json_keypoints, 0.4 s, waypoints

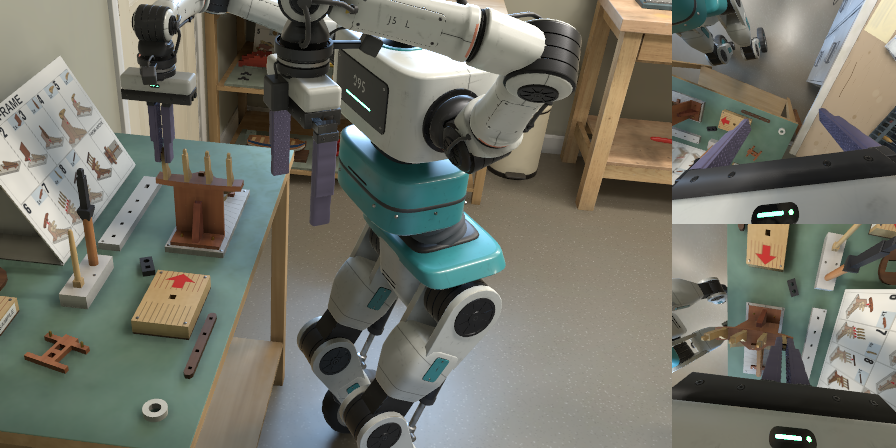R 477 -166 193, 0 0 -100, 86 -51 0, 8. L 408 345 379, 0 0 -100, 0 100 0, 128. Base. Camera 742 1130 864, -38 -76 -53, -91 42 6
{"right": {"points": [476.9, -165.5, 313.4, 465.1, -158.8, 193.3, 489.0, -172.9, 193.4]}, "left": {"points": [407.8, 345.1, 498.9, 407.8, 419.1, 378.9, 407.8, 271.1, 378.9]}, "base": [0.0, 0.0, 0.000]}

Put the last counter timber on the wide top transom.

{"right": {"points": [476.5, -165.7, 312.5, 458.0, -154.6, 192.5, 495.3, -177.4, 192.6]}, "left": {"points": [407.7, 345.2, 499.0, 407.7, 419.2, 379.0, 407.8, 271.2, 379.0]}, "base": [-0.4, 0.0, 0.001]}
